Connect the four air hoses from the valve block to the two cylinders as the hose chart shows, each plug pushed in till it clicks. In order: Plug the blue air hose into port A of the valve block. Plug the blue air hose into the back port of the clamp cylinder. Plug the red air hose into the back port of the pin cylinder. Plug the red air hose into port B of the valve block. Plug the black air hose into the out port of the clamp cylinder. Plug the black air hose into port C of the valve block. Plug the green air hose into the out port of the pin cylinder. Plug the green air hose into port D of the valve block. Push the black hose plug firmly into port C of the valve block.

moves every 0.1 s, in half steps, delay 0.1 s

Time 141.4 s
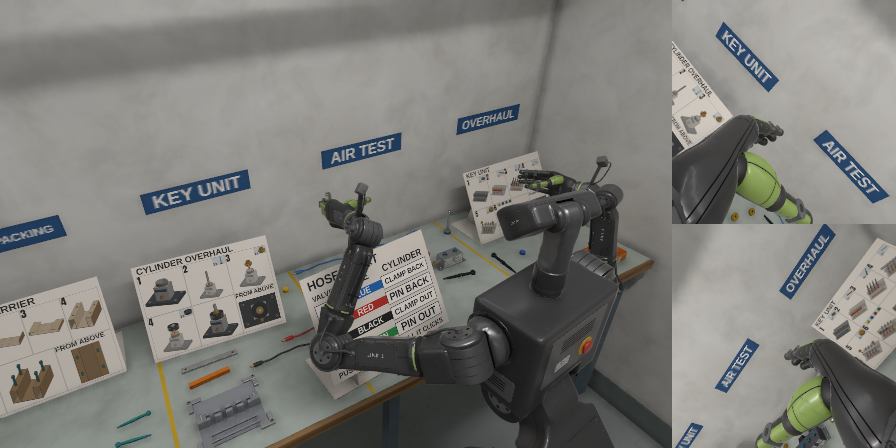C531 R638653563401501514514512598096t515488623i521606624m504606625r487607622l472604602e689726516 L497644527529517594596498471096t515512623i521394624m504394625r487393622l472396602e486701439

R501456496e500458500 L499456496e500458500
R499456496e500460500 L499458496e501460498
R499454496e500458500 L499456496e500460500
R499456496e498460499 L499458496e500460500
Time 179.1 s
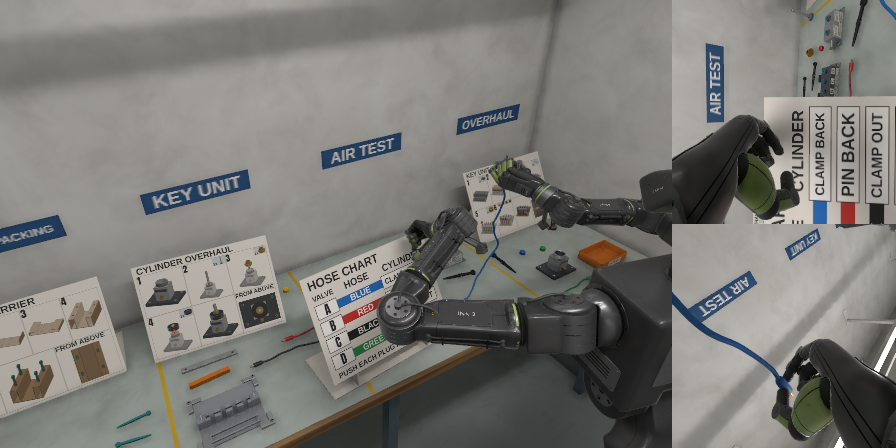C531 R615630542504459591400500504001t518537606i519560607m506546563r490544555l478542551e710661511 L541681507439579504489497401012t517472606i517434607m506456574r490460566l479461560e524661423

R595570514494526500500t501513493i502489494
R597578516492528503500t501515491i502487492
R595580516492530503500t502517489i503485491e547548483
R595582514492530503500t502519487i503483489e547546479
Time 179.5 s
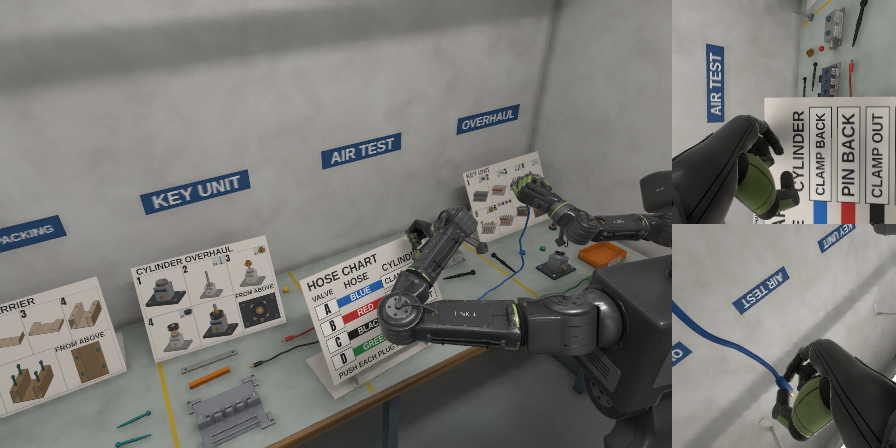C531 R633644545519463591402500521001t518537606i518560607m506546563r490544555l478542551e719669510 L541680507439579504489497401012t517472606i517434607m506456574r490460566l479461560e524661423

R595582514492530503500t502521486i504481488e545542477
R595584516490532505500e542544475
R593582516490532507500t503521486e540540475
R593582514488530507500e540534473
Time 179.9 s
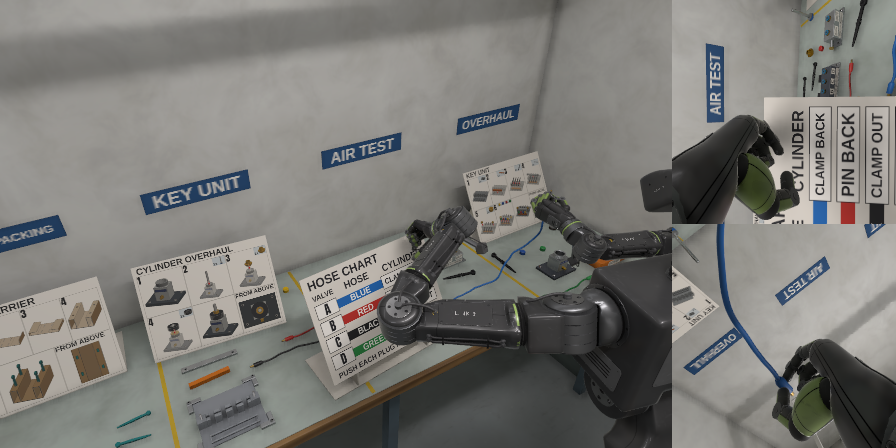C531 R654662549540469586409500542001t517537606i519560607m506546563r490544555l478542551e729679505 L541680507439579504489497401012t517472606i517434607m506456574r490460566l479461560e524661422

R595584514488530507500
R595582516487530509500
R595582516487530509500t502519487i503482488
R593582516487530511500t502520486i503481488e532522472
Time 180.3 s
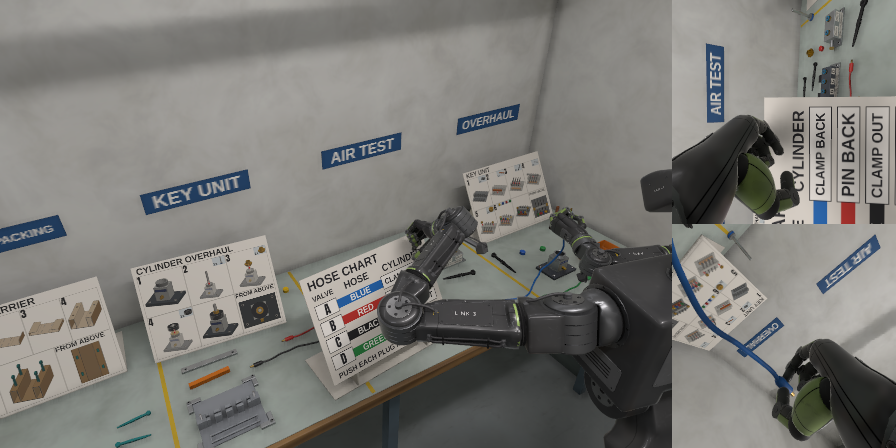C531 R678683552562481576422500563001t518537606i519560607m506546563r490544555l478542551e741687496 L541680507439579504489497401012t517472606i517434607m506456574r490460566l479461560e524661422

R591582514485530515500t502516489i503484490e528518474
R591584514483532517500t502512493i502488494m500500499l500500499e524520474
R589586514483532519500t502514491i503487492e522520472
R587586514482530523500t502516489i503485491e520518475
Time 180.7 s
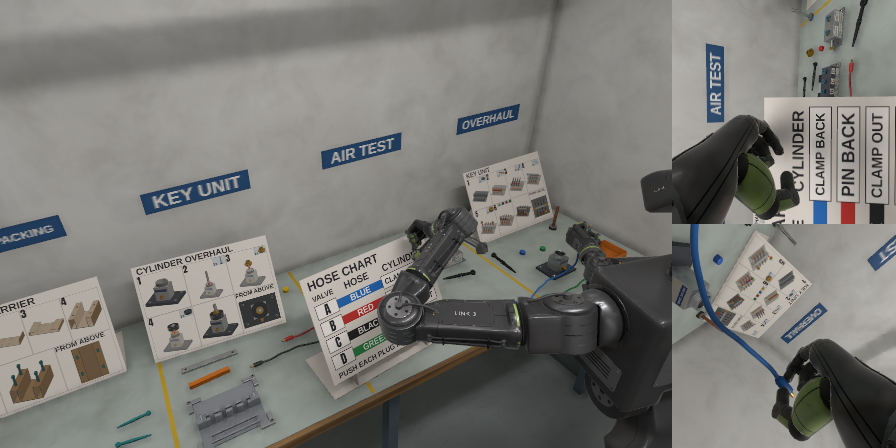C531 R698702555579497562438500579000t518537606i520560607m506546562r490544555l478542550e747692490 L541680507439579504489497401012t517472606i517434607m506456574r490460566l479461560e524661422

R587586514482530527500t502518488i502483489l500500501e520514475
R585590512482532531500t503519487i500482487m500500501r500500501e516516477
R579590513480532537500t504520486i502480486e513514479
R567592512481532543500e507516482
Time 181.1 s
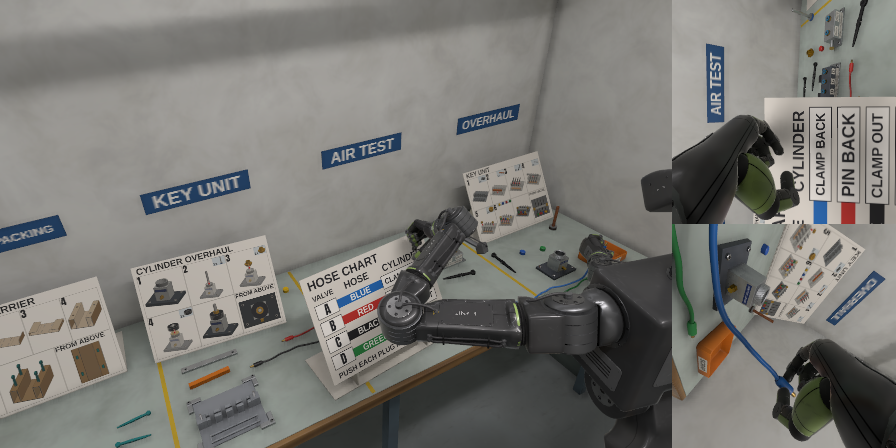C531 R714720557588520543456499590001t518537606i518560607m506546562r490544556l478542551e750694486 L541680507439579504489497401012t517472606i517434607m506456574r490460566l479461560e524661422

R557586508483532545500t502521485i504481488e505514484
R540578505485528545500t501522485i504481488
R528564504489522543500
R518550501492516537500
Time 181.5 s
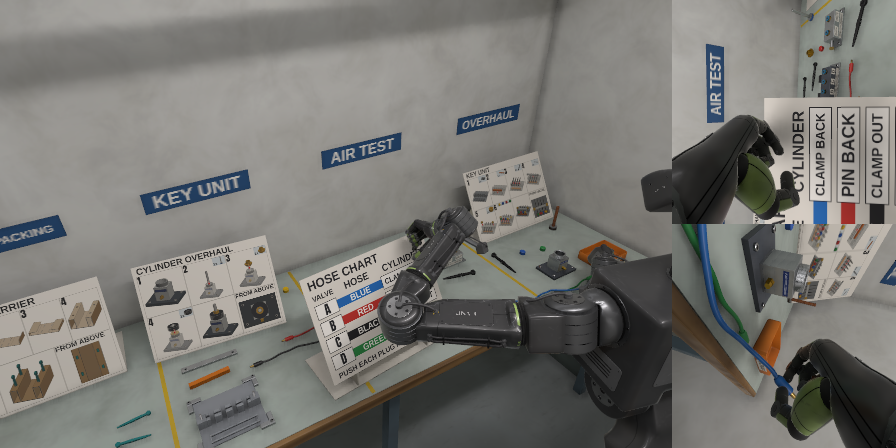C531 R725742558581555518479500598000t520538606i519560607m506546563r490544556l478542551e752698482 L541680507439579504489497401012t517472606i517434607m506456574r490460566l479461560e524661422

R514540499494510530500
R510536499494506530500t500518487i503483490r499500499
R510534501496504530500t499514491i502487493m500500498r499500498l500501499
R508530499496500526500t499510493i501491495m500500499
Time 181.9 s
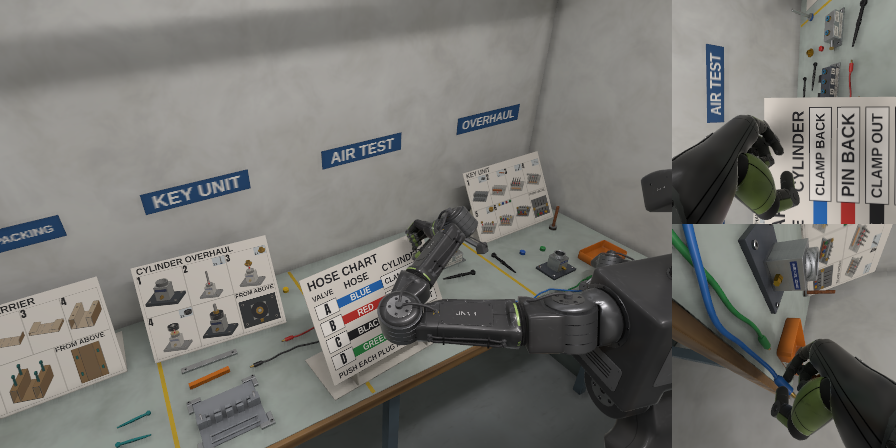C531 R727751558567573510485500599000t519538606i518560607m506546562r490544555l478542551e754698479 L541680507439579504489497401012t517472606i517434607m506456574r490460566l479461560e524661422

R506524500497500522500r500500499l501500499
R504512498499500512500r500500501l501499500
hold
hold
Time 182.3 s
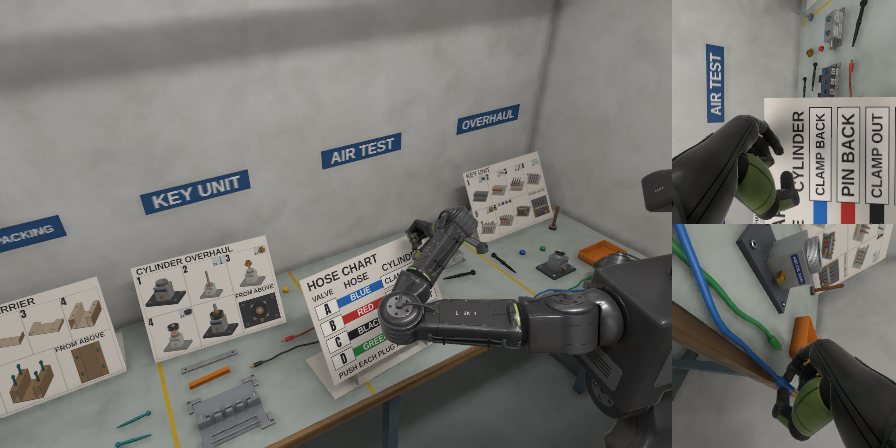C531 R728755558560580509485500599000t518538606i518560608m506546562r490543555l478542550e756698477 L541680507439579504489497401012t517472606i517434607m506456574r490460566l479461560e524661422

hold
hold
hold
R500498500
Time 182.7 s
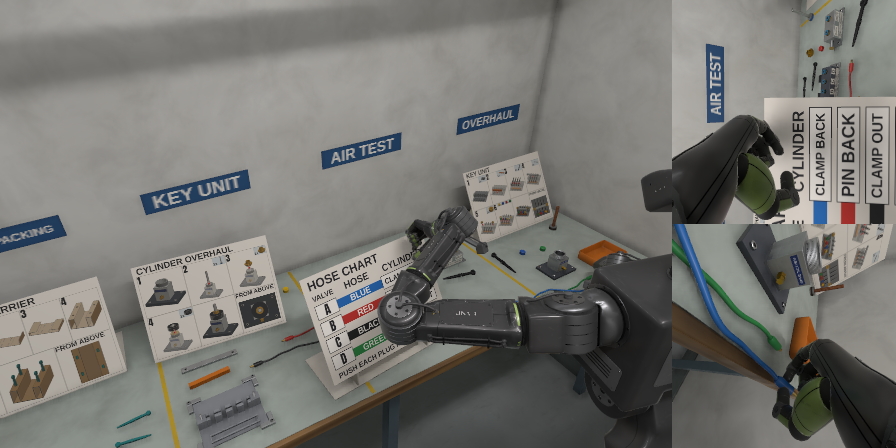C531 R728755558560580510485500599000t518538606i518560608m506546562r490544556l478542550e756698477 L541680507439579504489497401012t517472606i517434607m506456574r490460566l479461560e524661422

hold
hold
hold
L522508503500502498500
R500498500500498500500 L545522509502502496500
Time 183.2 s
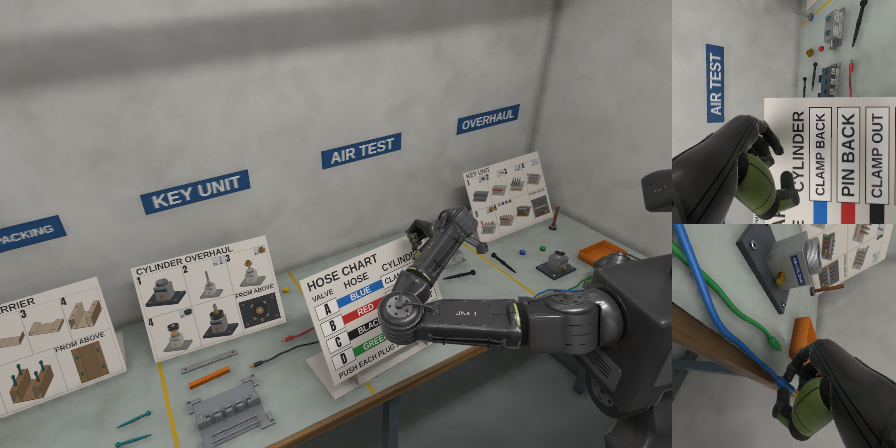C531 R728755558560580510485500599000t518538606i518560608m506546562r490544556l478542550e756698477 L541680507439579504489497401012t517472606i517434607m506456574r490460566l479461560e524661423

R500498506500496500500 L567538520502504494500
R503498512500496498500 L582552525502504494500
R503498516500494496500 L592568530502502494500
R503500518502492494500 L593580536504500494500
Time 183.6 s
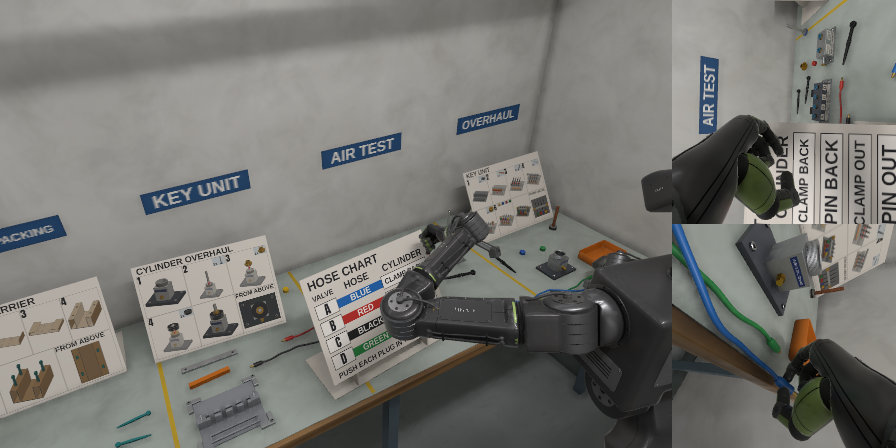C531 R728755560560579511482500598000t518538606i518560608m506546562r490544556l478542550e756698478 L557690512443582506486498401012t517472606i517434607m506456574r490460566l479461560e529669435

R503502518502492496500 L587588538504498496500e545552569
R503504514502492496500 L581594539502496498500
R502508506 L573600539502494500500
R500512500 L567604540502492502500
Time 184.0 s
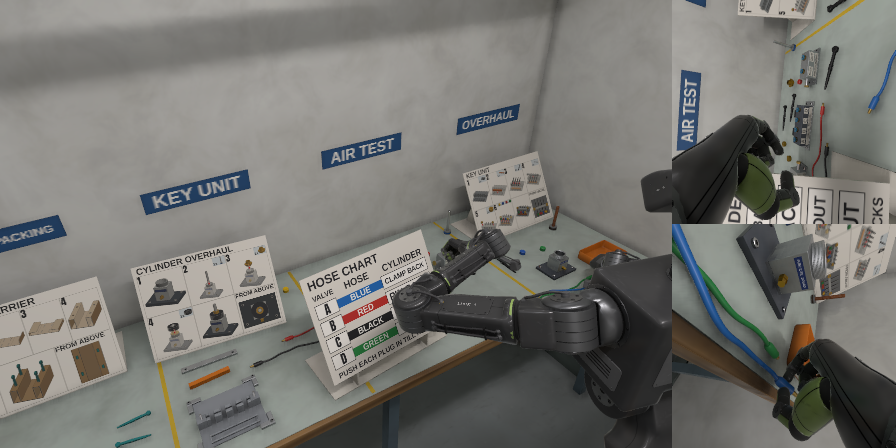C531 R728756564562577515477500597000t518538606i518560608m506546562r490544556l478542550e755698479 L575710521445583506489500401012t517472606i517434607m506456574r490460566l479461560e540681449

R500514498 L559608540502490504500
R498512498 L553608541502488504500e573554543
R498508498t501510495i502490494m500499501l500500501 L545600537502486504500e571544537
L534584530502488506500
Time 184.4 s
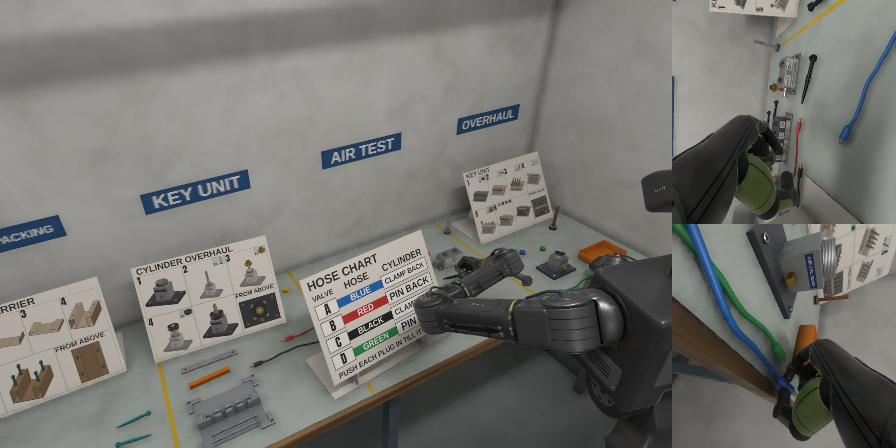C531 R728759564562577515476500597000t517538605i518560608m506546562r490544556l478542550e754699479 L587734530442582501497500400012t517472606i517434607m506456574r490460566l479461560e555692459

R500500496 L523562520500490504500
R500498496500500500500 L513542513500494502500
L504520506500496502500
hold
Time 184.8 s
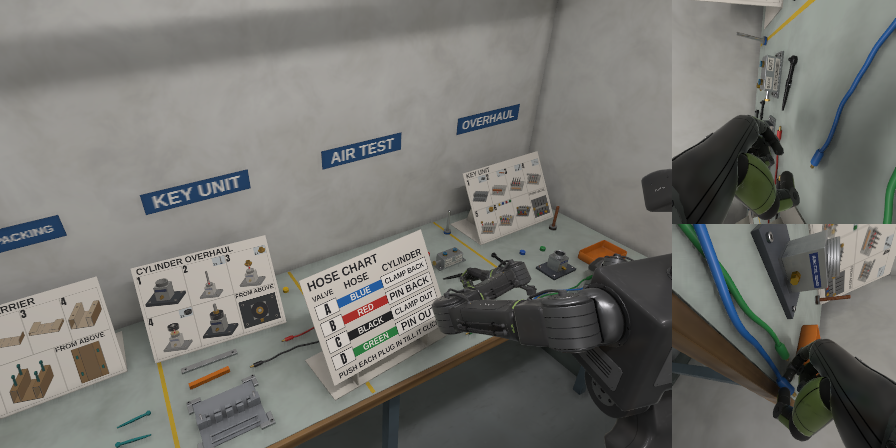C531 R728760564562577515476500597000t517538606i518560608m506545562r490544556l478542551e754699479 L592745534440580498504500400012t517472606i517434607m506456574r490460566l479461560e563697462

L498498500502500500500
hold
L498498498
hold
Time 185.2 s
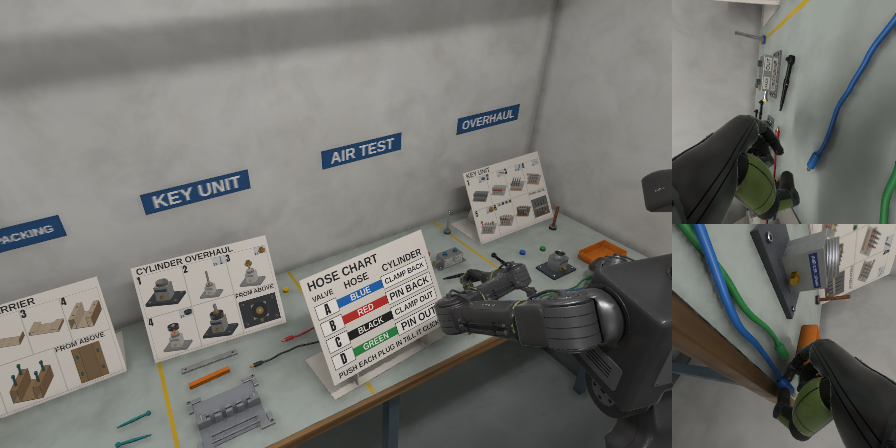C531 R728759564562577515476500597000t517538606i518560608m506545562r490544556l478542551e754699479 L592746535440580497504500400012t517472606i517434607m506456574r490460566l479461560e564697462

hold
hold
hold
hold
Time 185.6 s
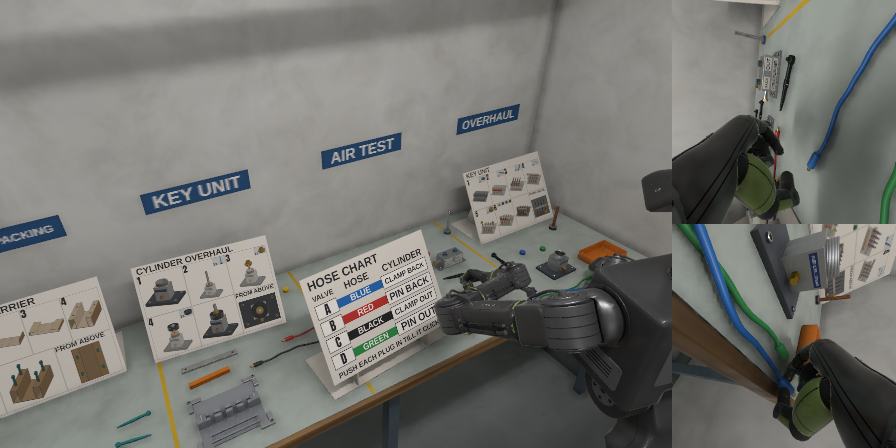C531 R728759564562577515476500597000t517538606i518560608m506545562r490544556l478542551e754699479 L592746535440580497504500400012t517472606i517434607m506456574r490460566l479461560e564697462

hold
hold
hold
hold
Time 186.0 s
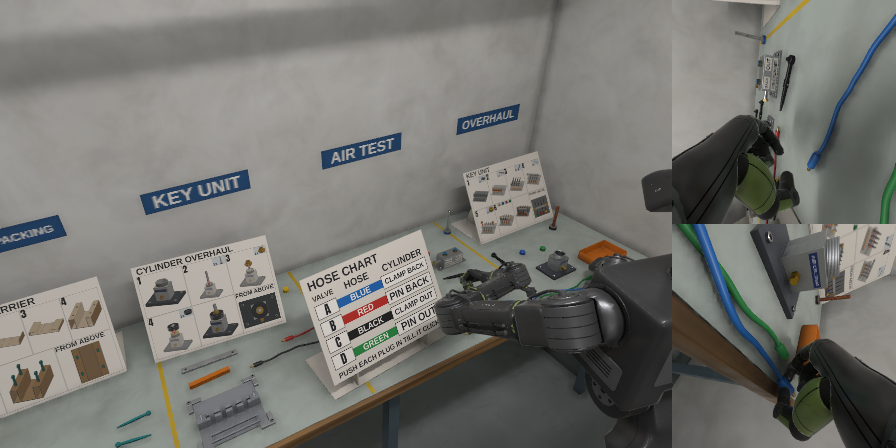C531 R728759564562577515476500597000t517538606i518560608m506545562r490544556l478542551e754699479 L592746535440580497504500400012t517472606i517434607m506456574r490460566l479461560e564697462

hold
hold
hold
hold
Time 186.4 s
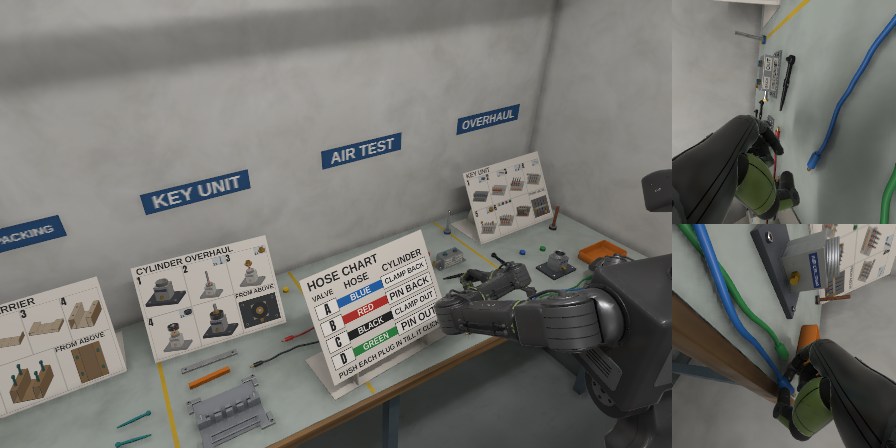C531 R728759564562577515476500597000t517538606i518560608m506545562r490544556l478542551e754699479 L592746535440580497504500400012t517472606i517434607m506456574r490460566l479461560e564697462

hold
hold
hold
hold
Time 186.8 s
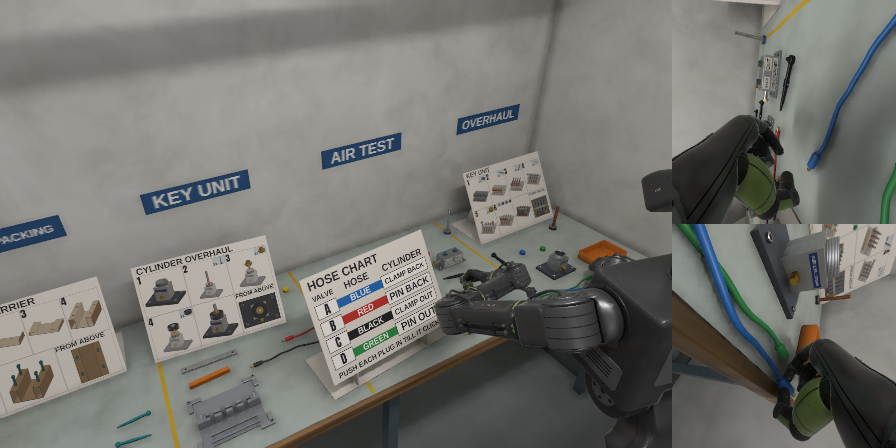C531 R728759564562577515476500597000t517538606i518560608m506545562r490544556l478542551e754699479 L592746535440580497504500400012t517472606i517434607m506456574r490460566l479461560e564697462

hold
hold
Rt502509496 L502514500500492500500
L504532504500484498500
L504544504500482498500
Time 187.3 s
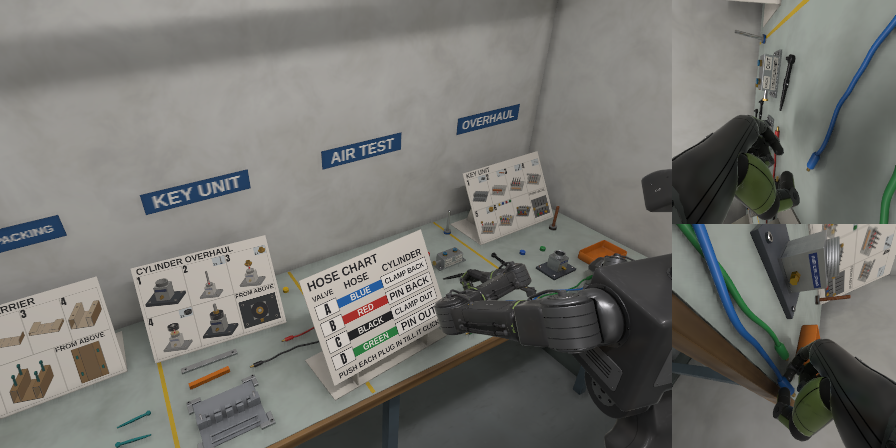C531 R728759564562577515476500597000t517538606i518560608m506545562r490544556l478542551e754699479 L592749535440580495508500400012t517472606i517434607m506456574r490460566l479461560e567699463

L502546504502484500500
R498500498 L496538500
L490528497
R498502498 L483520493
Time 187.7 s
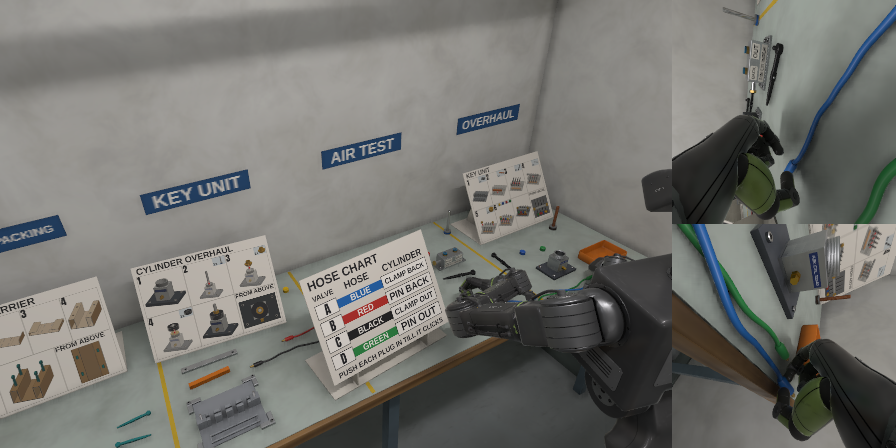C531 R728760564562577515476500597000t518537606i518560607m506545562r490544556l478542551e754700479 L593758536441580490517500402012t517472606i517434607m506456574r490460566l479461560e572702462

R498504498 L484512495
L488504497
Rt502512494i502488493
Rt502514492i503486491 L498502498
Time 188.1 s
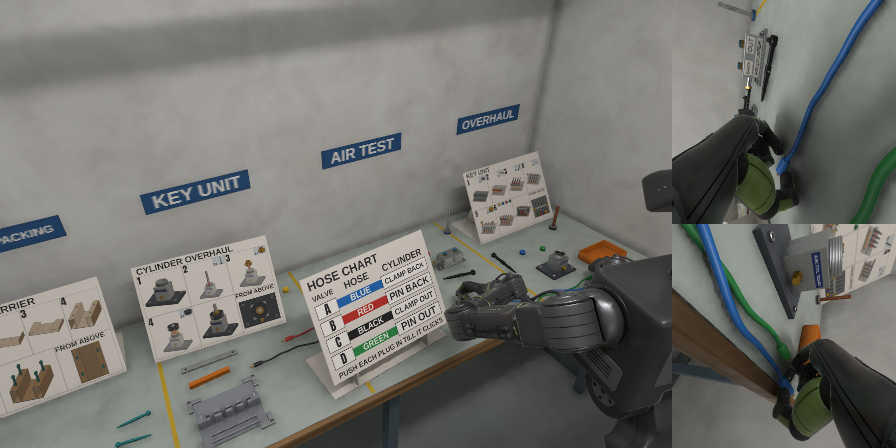C531 R728760564562577515476500597000t517537606i518560607m506545562r490544556l478542551e753700479 L590760535441580490517501401012t517472606i517434607m506456574r490460566l479461560e571703461

Rt503516491i504484490 Lt501500501i500500501
Rt503519488i504481487 Lt501495501i500504501
Rt504521487i505480486 L498506498
L498508496t501496500i501505500
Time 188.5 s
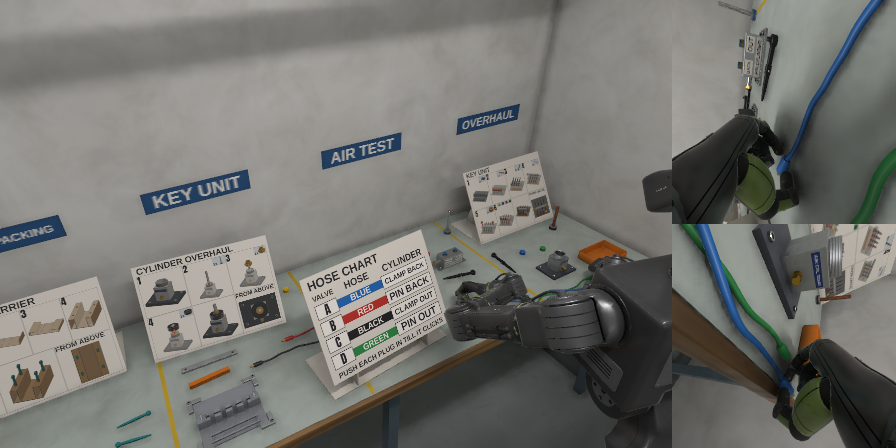C531 R728760564562577515476500597000t517538606i518560607m506545562r490544556l478542551e753700479 L590760535441580491517501401010t517470606i517435608m506456574r490460566l479461560e571703462

Lt501498500i501505500
hold
Lt501498500i501505500
Lt501498500
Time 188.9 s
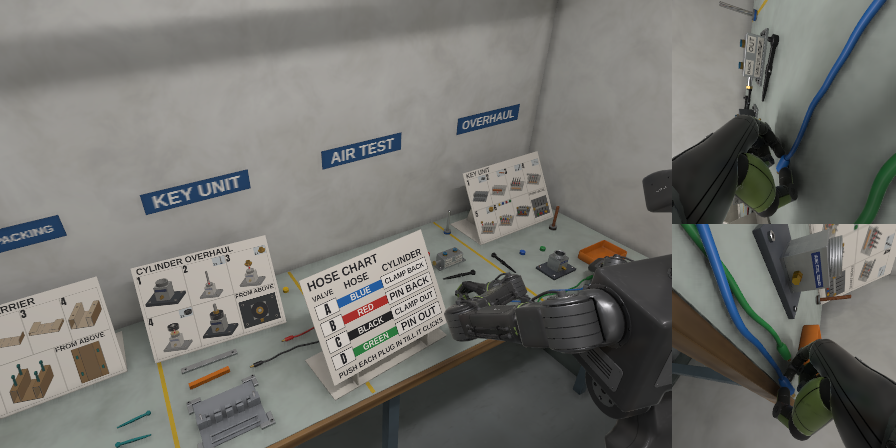C531 R728760564562577515476500597000t518538605i518560607m506545562r490544556l478542551e753700479 L590760536441580491517502402004t517467606i518439607m506456574r490460566l479461560e571703461

Lt501497500i500504501
Lt501499499i500502499
Lt502490495i502510495m500500497r500500498l500500498
Lt503482489i504517489r500500497l501500497
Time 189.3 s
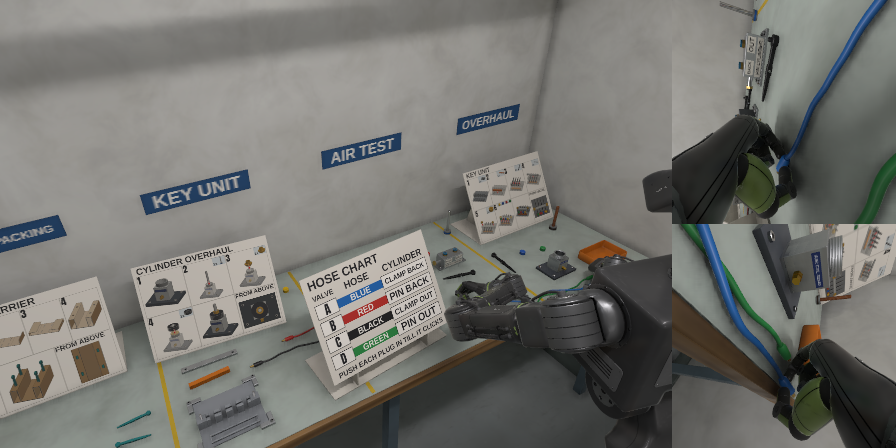C531 R728760564562577515476500597000t518538605i518560607m506545562r490544556l478542551e753700479 L590760536441580491517502402002t517466606i518441607m506456574r490460566l479461560e571703461

L500508494t503480488i504519488m500500497
Lt503479488i504520488m500500497r500500497l501499497
Lm500500497r500500497
Lm500500497l500500498
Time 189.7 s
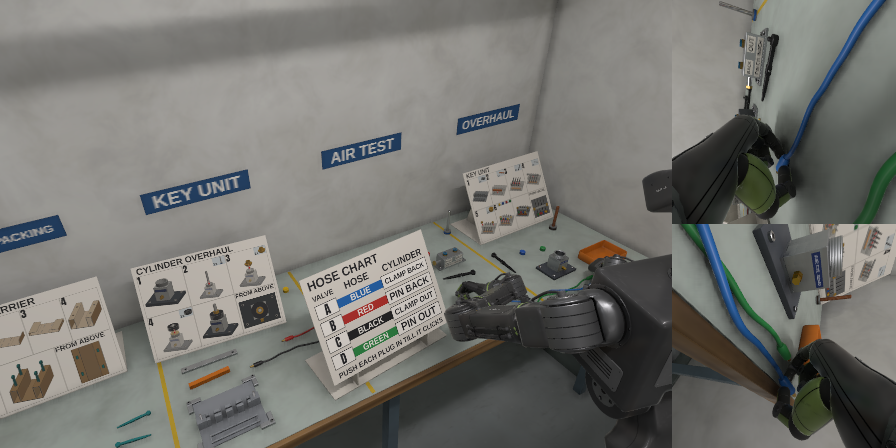C531 R728760564562577515476500597000t518539605i518560607m506545562r490544556l478542551e753700479 L590760535441580491517502402001t517465606i518441607m506456570r490460562l479460556e571703461

Lm500500497r500500497l500500498
hold
Lm500500497r500499497l500499498
hold
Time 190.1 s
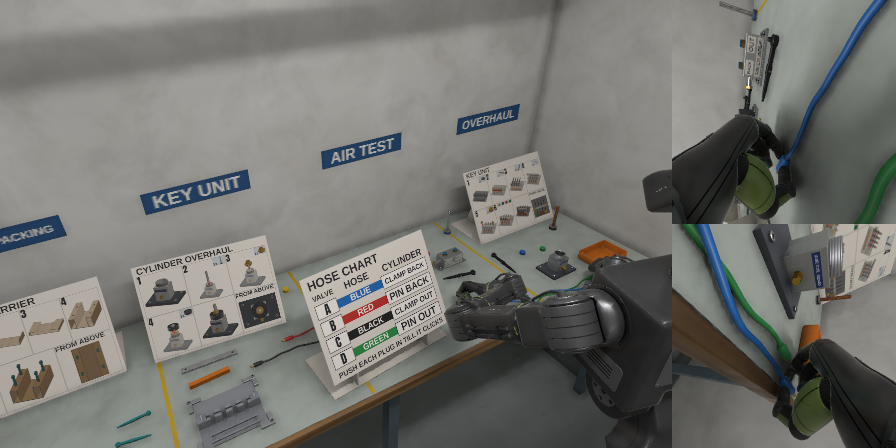C531 R728760564562577515476500597000t518539605i518560607m506545562r490544556l478542551e753700479 L590760536441580491517502402001t517465606i518441607m506456566r490460559l479460553e571703461

Lm500500497r500499498l500499498
hold
hold
Lm500499499r500499499l500499499
hold
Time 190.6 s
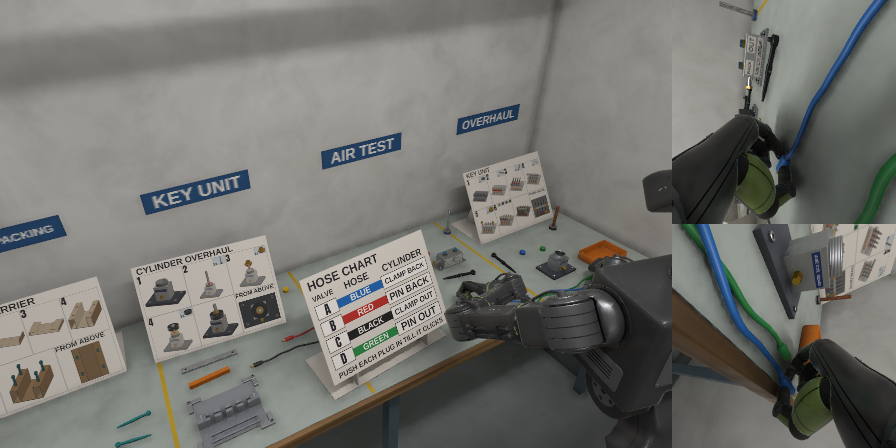C531 R728760564562577515476500597000t518539605i518560607m506545562r490544556l478542551e753700479 L590760536441580491517502402001t517465606i518441607m506456563r490459557l478459552e571703461

hold
Lr499499499
hold
hold
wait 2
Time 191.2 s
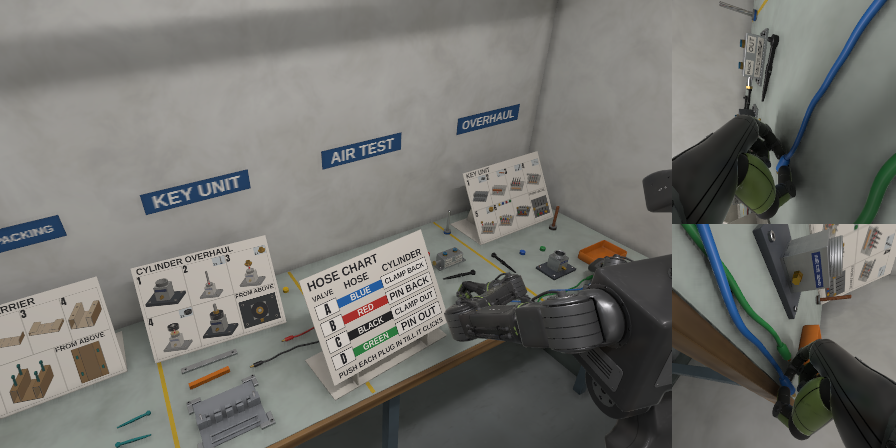C531 R728760565562577515476500597000t518539605i518560607m506545562r490544556l478542551e753700479 L590760536441580491517502402002t517465606i518441607m506455563r490458556l478458551e571703461

hold
Rt503519489i505480486
hold
hold
